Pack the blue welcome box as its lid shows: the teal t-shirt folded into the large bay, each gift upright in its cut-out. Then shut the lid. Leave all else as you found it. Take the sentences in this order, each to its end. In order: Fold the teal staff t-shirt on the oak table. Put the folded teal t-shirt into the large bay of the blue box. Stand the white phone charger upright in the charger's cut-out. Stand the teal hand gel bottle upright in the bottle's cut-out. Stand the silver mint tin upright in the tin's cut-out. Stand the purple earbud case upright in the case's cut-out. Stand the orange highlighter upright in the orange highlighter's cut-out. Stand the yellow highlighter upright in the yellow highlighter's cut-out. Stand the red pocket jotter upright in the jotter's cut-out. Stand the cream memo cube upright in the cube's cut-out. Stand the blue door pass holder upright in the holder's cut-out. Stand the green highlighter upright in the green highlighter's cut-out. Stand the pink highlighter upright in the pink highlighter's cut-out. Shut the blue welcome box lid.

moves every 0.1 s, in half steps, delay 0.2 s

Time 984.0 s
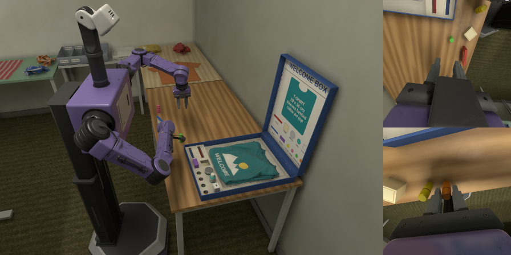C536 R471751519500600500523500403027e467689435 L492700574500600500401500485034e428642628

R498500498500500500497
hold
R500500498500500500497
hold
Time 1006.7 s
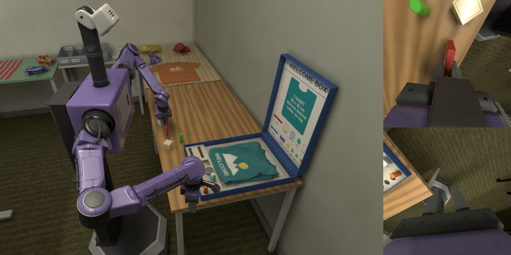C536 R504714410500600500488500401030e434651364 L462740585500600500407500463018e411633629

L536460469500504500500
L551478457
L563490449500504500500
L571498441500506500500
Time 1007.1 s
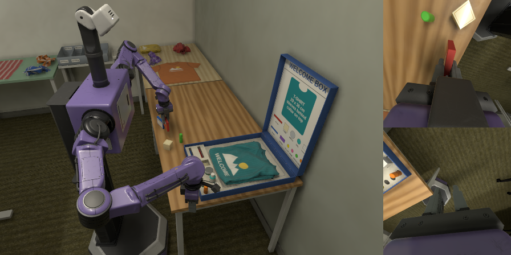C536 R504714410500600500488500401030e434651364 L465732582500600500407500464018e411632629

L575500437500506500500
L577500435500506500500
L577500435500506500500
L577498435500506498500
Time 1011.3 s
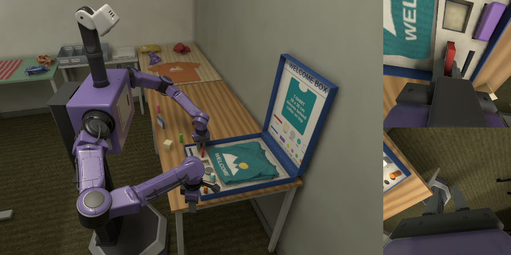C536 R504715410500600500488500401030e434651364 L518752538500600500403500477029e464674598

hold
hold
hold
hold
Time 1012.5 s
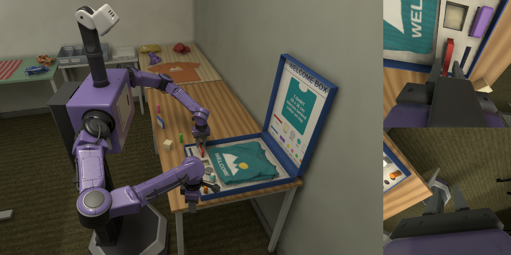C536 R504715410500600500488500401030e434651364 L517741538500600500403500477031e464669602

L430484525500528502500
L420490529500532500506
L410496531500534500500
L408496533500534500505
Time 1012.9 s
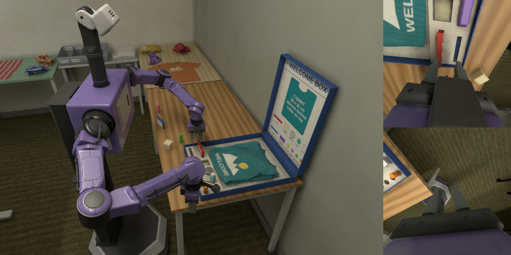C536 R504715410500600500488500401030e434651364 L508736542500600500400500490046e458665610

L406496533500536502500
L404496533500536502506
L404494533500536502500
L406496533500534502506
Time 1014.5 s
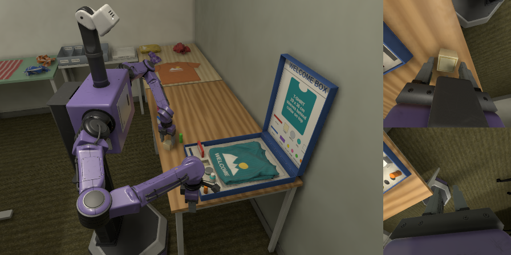C536 R504714410500600500488500401030e434651364 L468753556500600500409500541063e436660623

hold
hold
L500500500500500500497
hold
hold
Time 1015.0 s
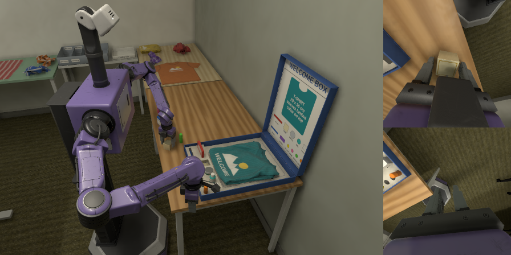C536 R504715410500600500488500401030e434651364 L468756556500600500409500541063e436661623

L500500500500500500497
hold
L500498500500500500497
hold
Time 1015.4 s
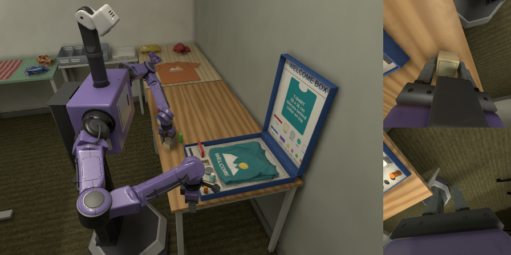C536 R504715410500600500488500401030e434651364 L468756556500600500409500541057e436661623

L500500500500500500497
L500500500
L500500500500500500497
hold
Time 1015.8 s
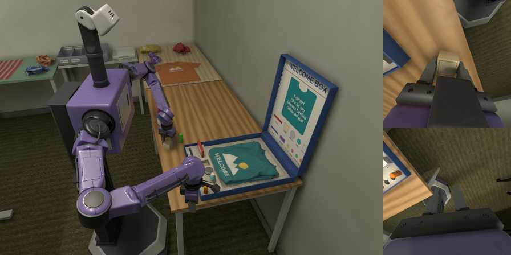C536 R504715410500600500488500401030e434651364 L468756556500600500409500541051e436661623

L500500500500500500497
hold
L500500500500500500497
hold
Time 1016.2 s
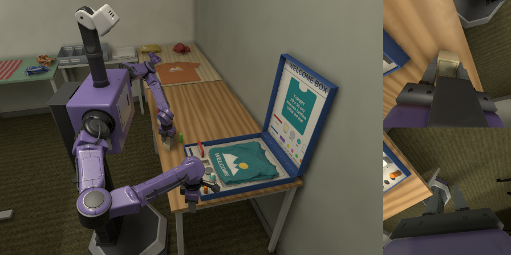C536 R504715410500600500488500401030e434651364 L468756556500600500409500541046e436661623

hold
hold
L500500500500500500497
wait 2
L500486500
L500472500
L500458500
L500450500
L500442498
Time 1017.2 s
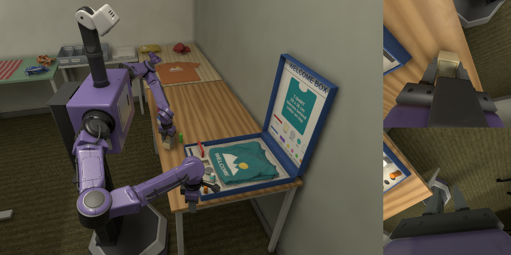C536 R504715410500600500488500401030e434651364 L468753556500600500409500541046e436660623

L502436500
L504432496
L512436492
L526448480500492500500
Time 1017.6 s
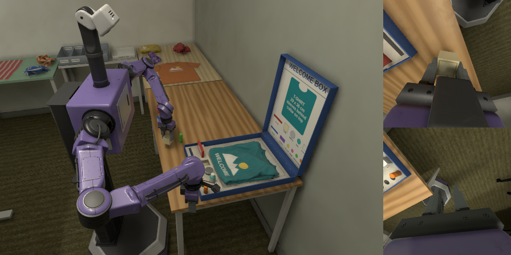C536 R504715410500600500488500401030e434651364 L469741556500600500409500541046e434654625

L544464469500484500500
L561482455500478500500
L571492447500476500500e569546461
L579498441500474500500
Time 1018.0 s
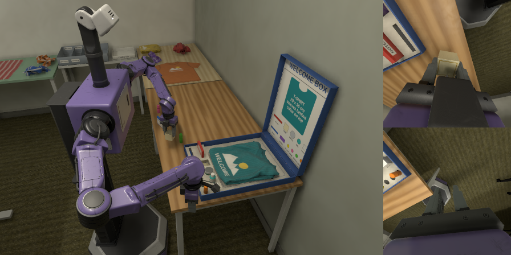C536 R504714410500600500488500401030e434651364 L475733551500600500406500534046e439655623

L579500439500472500500
L581500439500472500500
L581500437500472498500
L583498437500472498500
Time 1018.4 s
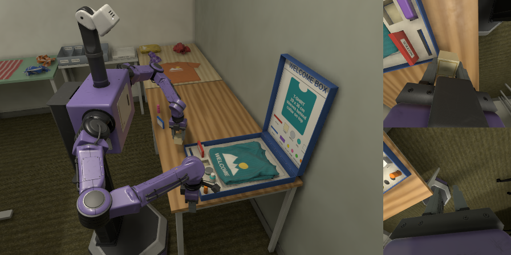C536 R504714410500600500488500401030e434651364 L489733540499600500402499518046e453663614

L583498439500472498500
L581498441500472500500
L579500441500472500500
L575500443500474498500
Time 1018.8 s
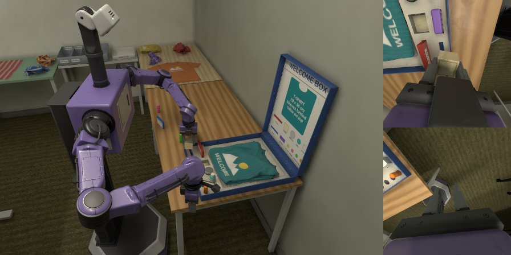C536 R504715410500600499488500401030e434651364 L502733531500600500400500503046e462667606

L573500445500474498500
L565506451500476498500
L557512459500478498500
L542526471500486498500
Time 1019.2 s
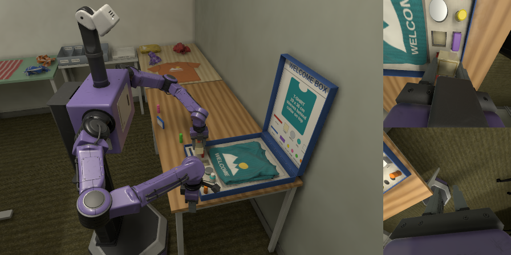C536 R504715410500600500488500401030e434651364 L517733519499600500401499484046e473670590

L528538482498492498500
L514548492
L506548496
L502546500
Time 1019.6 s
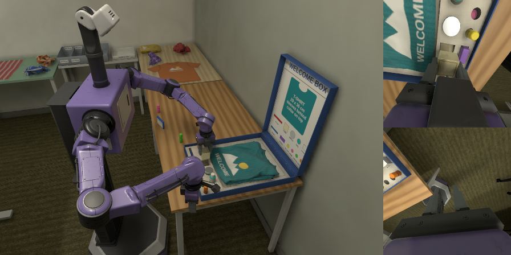C536 R504715410500600500488500401030e434651364 L523739515500600500403500478046e475673583

L500540500e490524488
L500526500
hold
hold
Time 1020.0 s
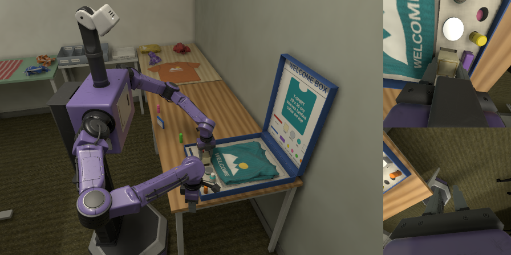C536 R504715410500600500488500401030e434651364 L524746515500600500403500478046e474675581

hold
L498500498
L500502496
L500504496
L500506498
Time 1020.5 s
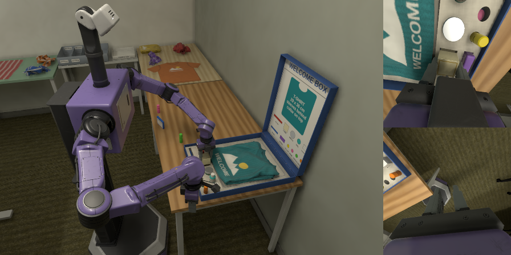C536 R504715410500600500488500401030e434651364 L523747514500600500403500478046e473677580

L498510500
L498514500
L500518502
L500520500
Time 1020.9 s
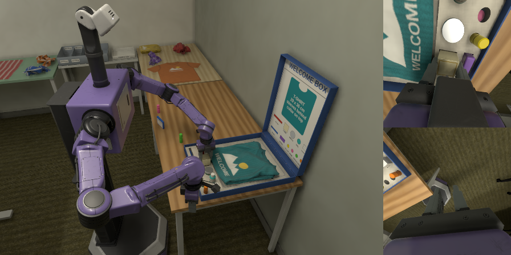C536 R504715410500600500488500401030e434651364 L523749514500600500403500478046e473678580

L500522500
L500520500
L500516502
L500512500
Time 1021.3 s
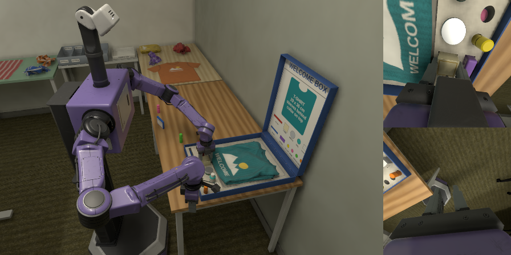C536 R504715410500600500488500401030e434651364 L524753514500600500403500478046e473679579

hold
hold
hold
L500500500500500500507
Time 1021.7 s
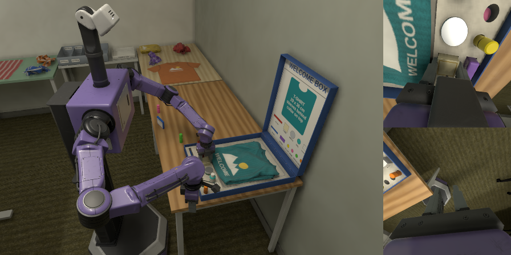C536 R504715410500600500488500401030e434651364 L524755514500600500403500478046e472680578

hold
hold
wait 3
L498488500
L498474500
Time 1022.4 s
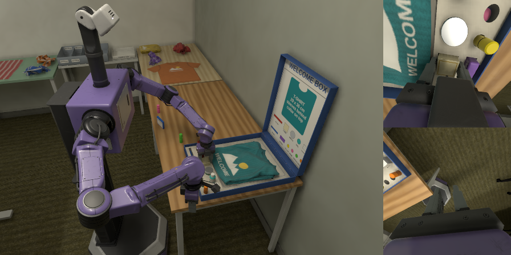C536 R504715410500600500488500401030e434651364 L524755514500600500403500478053e472680578

L500458502
L500450502
L500446502
L496444504
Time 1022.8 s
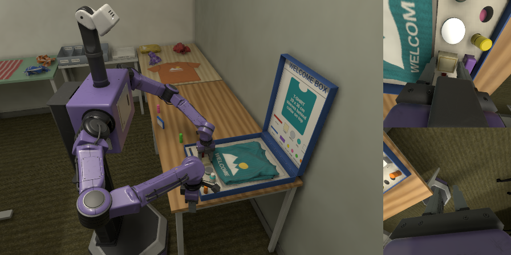C536 R504715410500600500488500401030e434651364 L523748514500600500403500478053e473677580

L492446512
L484452520502498500500
L475464534500496502500
L465476549500494502497
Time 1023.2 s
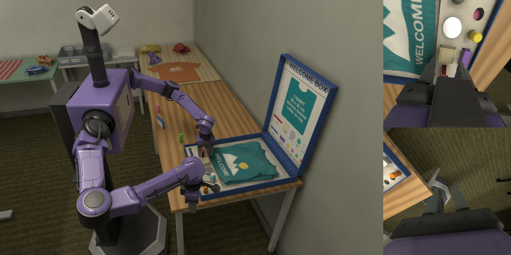C536 R504715410500600500488500401030e434651364 L522739516501600500403500477053e474673584

L455488565500494502500
L449494573500492500500
L443498579500492500500
L441498581500492500497
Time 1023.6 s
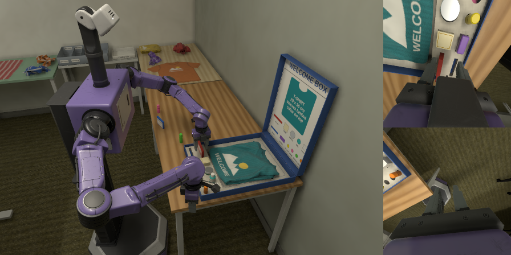C536 R504715410500600500488500401030e434651364 L515736526500600500404500474050e468671596

L439500583502492502500
L439498585502492502500
L437498587500492502500
L435498589500492500497
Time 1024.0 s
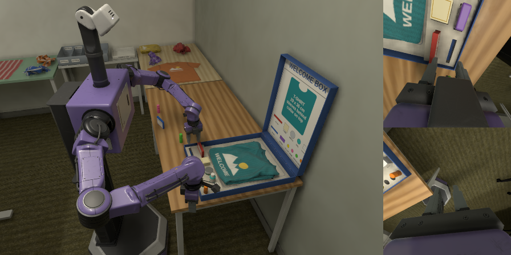C536 R504715410500600500488500401030e434651364 L504735541500600500405500469047e457668609

L433498591500492500500
L433498593500490500500
L433498593500490502500
L435498591500490502496
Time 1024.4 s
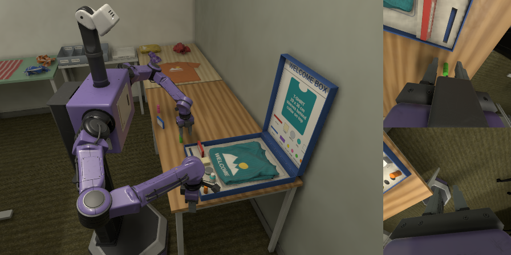C536 R504715410500600500488500401030e434651364 L493735557501600500407501464044e442659621

L435498591500492502500
L435498591500492500500
L433498591502492500500
L433498591502490500497
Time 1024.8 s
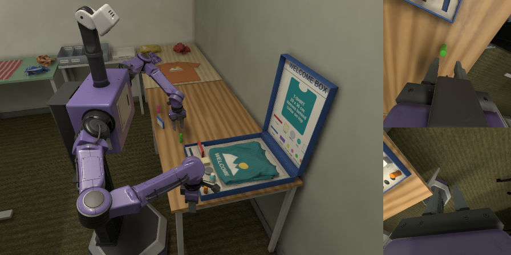C536 R504715410500600500488500401030e434651364 L481735573500600499409500459040e426646628

L435496589500492502500e430414499
L437496587500492502500
L439498585500492500500
L441498585500492500497
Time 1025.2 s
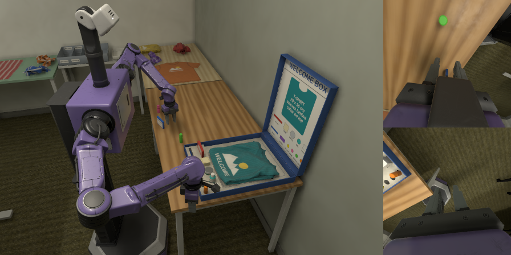C536 R504714410500600500488500401030e434650364 L469734589500600500411500454037e413631629

L443498583500492500500
L445498579500492500500
L449504571500492500500e466460483
L455512561500494500500e480472486
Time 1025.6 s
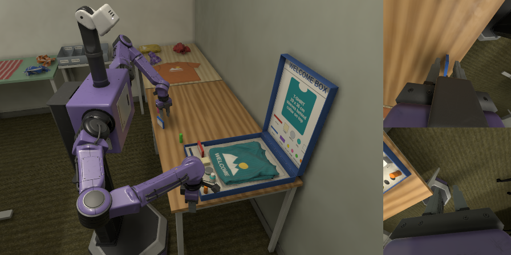C536 R504715410500600500488500401030e434650364 L459734604500600500414500450034e403620625

L467526545500496502500
L476540530
L488550518
L494556510502498500500
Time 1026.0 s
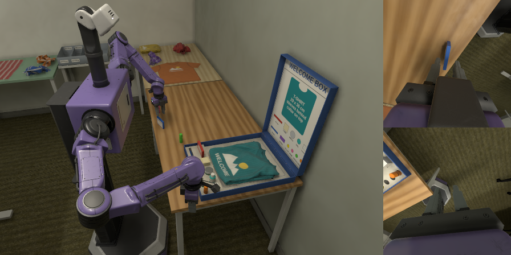C536 R504715410500600500488500401030e434651364 L453737612500600500415500447034e400617624

L498556502
L500554500
L500546500500500500500
L500538500
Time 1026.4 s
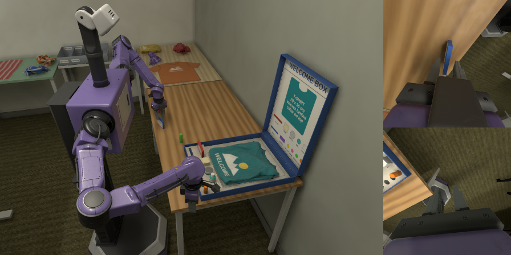C536 R504714410500600500488500401030e434651364 L452748614500600500416500446034e405624627

L500524500
hold
hold
hold
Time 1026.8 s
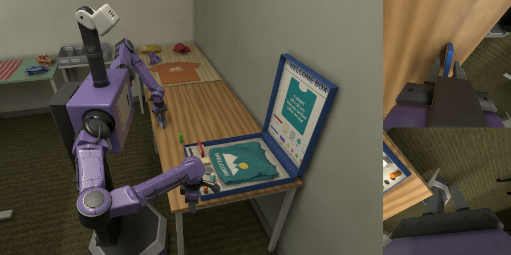C536 R504715410500600500488500401030e434651364 L452753614500600500416500446034e407628628

L500498500500500500497
L500500500
L500500500500500500497
hold
L500500500500500500497
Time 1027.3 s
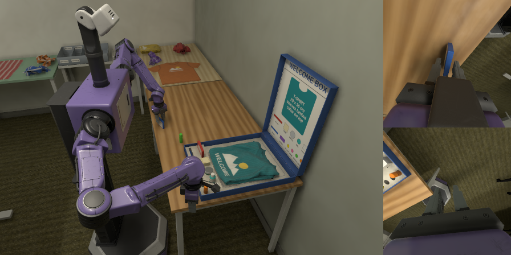C536 R504715410500600500488500401030e434651364 L452753614500600500416500446031e407628628

hold
L500500500500500500497
hold
L500500500500500500497
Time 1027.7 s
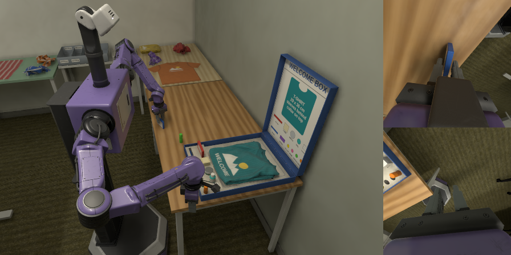C536 R504715410500600500488500401030e434651364 L452753614500600500416500446022e407628628

hold
L500500500500500500497
hold
L500500500500500500497
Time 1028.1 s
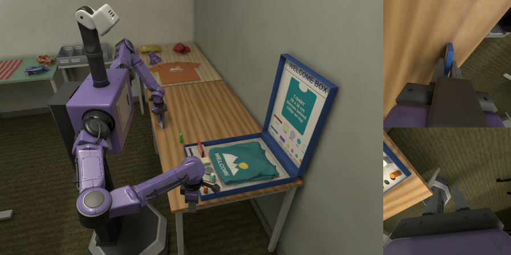C536 R504715410500600500488500401030e434651364 L452753614500600500416500446016e407628628

hold
L500498500500500500497
hold
L500498500500500500497
hold
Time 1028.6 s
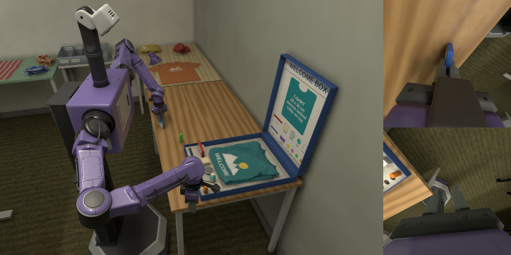C536 R504715410500600500488500401030e434651364 L452753614500600500416500446012e407628628

hold
L498488500
L498474500e494480494
L500460498
L500454498
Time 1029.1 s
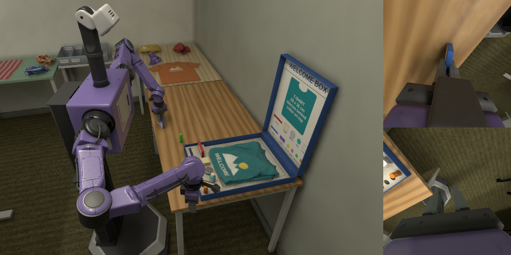C536 R504715410500600500488500401030e434651364 L452751614500600500416500446011e406627627

L500446498
L500440500
L504436496
L510438488e478462484
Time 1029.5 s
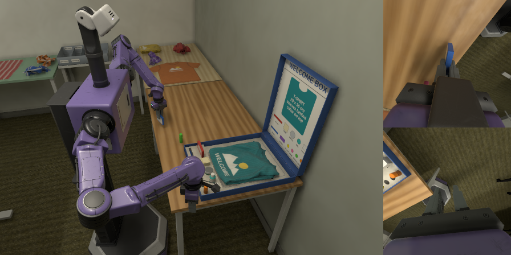C536 R504715410500600500488500401030e434651364 L452742614500600500416500446011e402620625

L518450474500504500500
L525464462500506500500
L537480445500508500500
L547490433500508500500
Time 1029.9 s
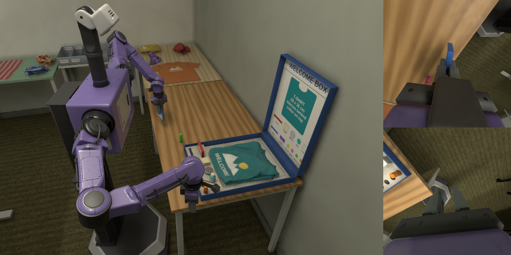C536 R504715410500600500488500401030e434650364 L454732610500600500415500448011e399615623

L551496423500510500500
L553498419500510500500
L555500415498510500500
L559500413498510500500
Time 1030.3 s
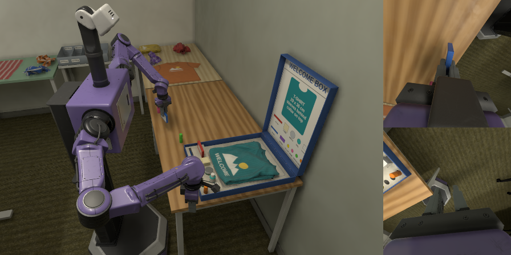C536 R504715410500600500488500401030e434650364 L463731598500600500412500453011e405622626

L561500411500510500500
L561500411500512500500
L561500411500512498500
L559500411500512498500
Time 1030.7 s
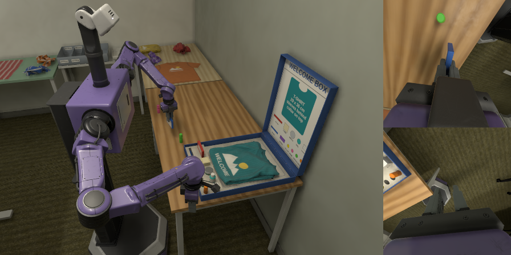C536 R504714410500600500488500401030e434650364 L472731584500600500409500458011e413632629

L557500411500510500500e578590483
L559500413500510500500e582588473
L557500413498510500500e579582465
L557500415500510498500
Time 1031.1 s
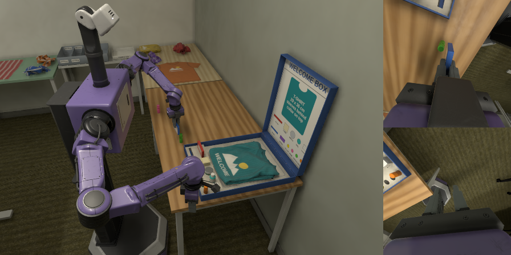C536 R504715410500600500488500401030e434651364 L484731566500600500406500465011e431652626

L553498419500510498500
L551500421500510500500
L551500425500510500500
L549502427500510500500
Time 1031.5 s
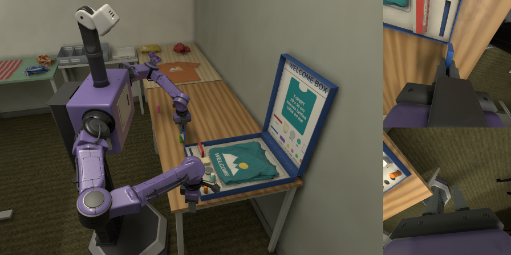C536 R504714410500600499488500401030e434651364 L494731552500600500404500471011e445663619

L543508435500510498500
L535516445500508498500
L525528462
L516536474498502500500
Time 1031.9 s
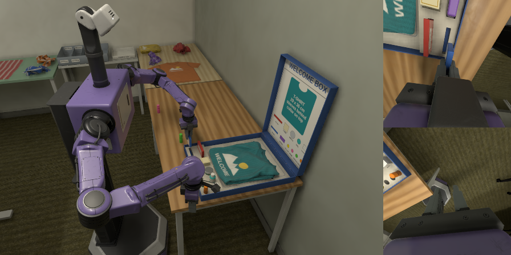C536 R504715410500600500488500401030e434651364 L502732540500600500403500477011e456668610

L508542486
L504544492
L502542498
L502538500e494520490
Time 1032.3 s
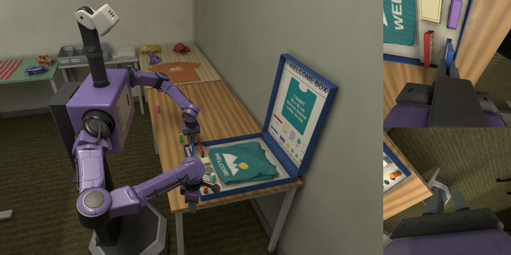C536 R504715410500600500488500401030e434651364 L504739536500600500403500477011e458672605

L500524500e494516494
hold
hold
hold
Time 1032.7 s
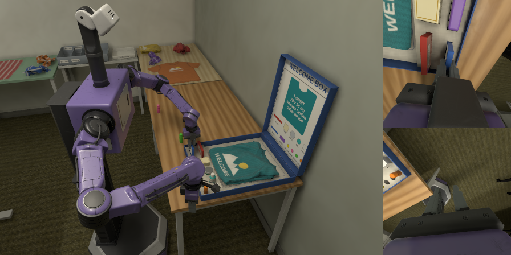C536 R504715410500600500488500401030e434651364 L504744536500600500403500477011e457675604

L498504502
L498508502
L500514502
L500516500
L500520500
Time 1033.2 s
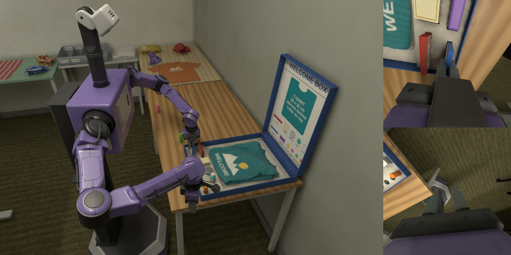C536 R504715410500600500488500401030e434651364 L504745536500600500403500477011e457675604

L500520500
L500520500
L500520500
L500516500
